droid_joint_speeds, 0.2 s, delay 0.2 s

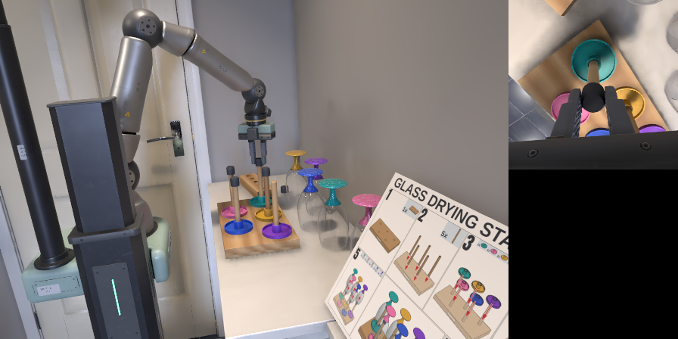R joints 56 15 -14 112 5 53 -40, 212 -409 180, 0 0 -100, -52 -85 0, 24. Torso joints 481. Base. Camera -923 -211 489, 95 -15 -28, -18 -98 -8

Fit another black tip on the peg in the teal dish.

[0.00, 0.00, 0.00, 0.00, 0.00, 0.00, 0.00, 0.66, 0.000, 0.000, 0.000, 0.00]
